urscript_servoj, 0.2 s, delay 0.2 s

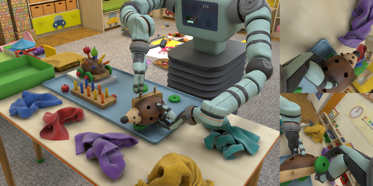R joints 97 14 -65 52 82 -71 48, 650 104 180, 1 -2 -100, 85 53 0, 47, tips 13 7 105, 20 67 105, 5 66 105. L joints 55 38 -31 50 142 -86 115, 626 156 87, 10 -98 19, -2 19 98, 34, tips 12 -7 104, 13 -69 105, 6 -38 53. Torso joints 192. Base. Camera 1278 658 609, -66 -58 -47, -66 75 -1
servoj([1.6850, 0.2419, -1.1296, 0.9052, 1.4350, -1.2367, 0.8342]) # right
rq_move(108) # right
set_thumb([0.013, 0.007, 0.105]) # right
set_index([0.020, 0.067, 0.105]) # right
set_middle([0.005, 0.066, 0.105]) # right
servoj([0.9605, 0.6615, -0.5450, 0.8698, 2.4851, -1.5048, 2.0129]) # left
rq_move(148) # left
set_thumb([0.012, -0.007, 0.104]) # left
set_index([0.013, -0.069, 0.105]) # left
set_middle([0.006, -0.038, 0.053]) # left
set_torso([0.192])
set_base([0.000, 0.000, 0.0000])

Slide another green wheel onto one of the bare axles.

servoj([1.6730, 0.2333, -1.1357, 0.8952, 1.4204, -1.2234, 0.8299]) # right
rq_move(155) # right
set_thumb([0.013, 0.018, 0.104]) # right
set_index([0.019, 0.062, 0.105]) # right
set_middle([0.005, 0.061, 0.104]) # right
servoj([0.9579, 0.6615, -0.5427, 0.8737, 2.4828, -1.5001, 2.0068]) # left
rq_move(197) # left
set_thumb([0.012, -0.036, 0.099]) # left
set_index([0.015, -0.044, 0.101]) # left
set_base([0.000, 0.000, 0.0001])
